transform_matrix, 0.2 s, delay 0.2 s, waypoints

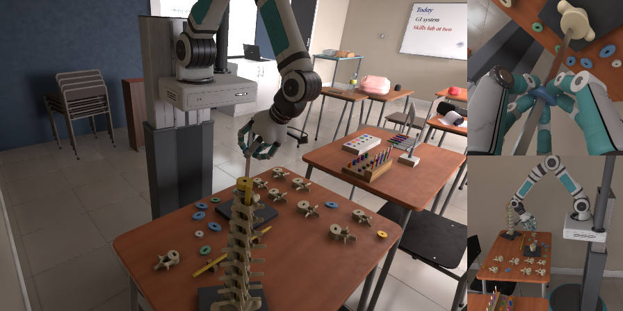R 421 -11 232, -53 -7 -84, -7 -99 13, 31, tips 0 -23 145, 15 -5 142, 14 18 145, -15 18 146, -22 -6 145. Base. Camera 978 -493 574, -72 54 -44, 58 81 5
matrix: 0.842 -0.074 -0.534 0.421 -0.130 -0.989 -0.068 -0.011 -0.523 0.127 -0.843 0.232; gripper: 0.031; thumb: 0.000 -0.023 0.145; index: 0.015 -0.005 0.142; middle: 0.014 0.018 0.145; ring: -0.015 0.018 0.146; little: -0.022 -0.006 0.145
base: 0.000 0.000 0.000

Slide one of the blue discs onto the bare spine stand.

matrix: 0.842 -0.073 -0.534 0.422 -0.129 -0.989 -0.069 -0.011 -0.523 0.127 -0.843 0.145; gripper: 0.016; thumb: 0.000 -0.018 0.143; index: 0.014 -0.004 0.142; middle: 0.007 0.013 0.142; ring: -0.006 0.011 0.140; little: -0.011 -0.005 0.140
